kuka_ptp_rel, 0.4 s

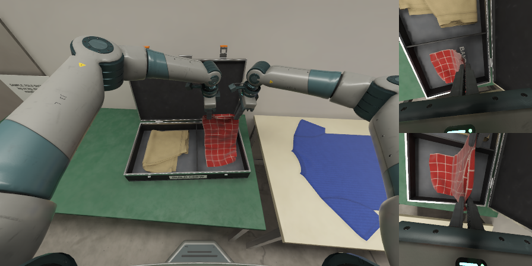R joints 88 36 -97 89 -97 70 -37, 714 -190 276, 18 11 -98, 98 2 18, 9. L joints 97 4 -114 74 94 -64 -20, 712 -50 277, 18 -5 -98, 98 2 18, 3. Torso joints 885. Base. Head 0 49. Camera 136 -2 807, 66 0 -75, 0 -100 0

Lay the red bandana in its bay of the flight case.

R: PTP_REL {A1 -3.15, A2 -3.55, A3 -0.82, A4 -8.72, A5 -1.59, A6 -4.70, A7 -4.07}
R: GRIP(5.7)
L: PTP_REL {A1 -4.41, A2 -2.86, A3 -1.47, A4 -9.81, A5 -0.99, A6 3.09, A7 -5.46}
L: GRIP(0.0)
SET_torso({t1 3.1})
